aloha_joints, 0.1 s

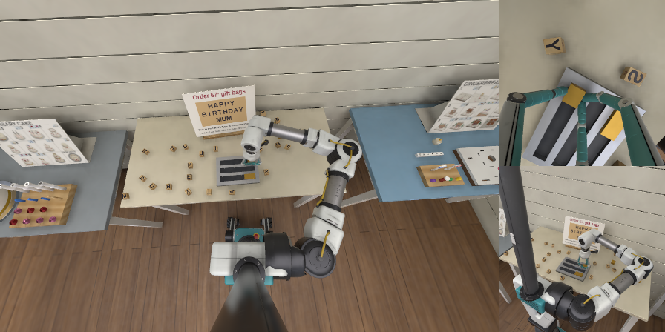R joints 96 29 -88 105 -93 91 72, 480 -6 29, 8 1 -100, -99 -7 -8, 19, tips 0 -35 201, 6 3 199, -5 3 200. Torso joints 279. Base. Camera 118 -4 918, 36 1 -93, 1 -100 0
[1.681, 0.504, -1.537, 1.831, -1.625, 1.580, 1.255, 0.11, 0.000, -0.035, 0.201, 0.006, 0.003, 0.199, -0.005, 0.003, 0.200, 0.279, 0.000, 0.000, 0.000]

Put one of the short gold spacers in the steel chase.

[1.682, 0.505, -1.537, 1.832, -1.626, 1.581, 1.256, 0.15, 0.000, -0.043, 0.201, 0.010, 0.005, 0.198, -0.009, 0.005, 0.199, 0.279, 0.000, 0.000, 0.000]
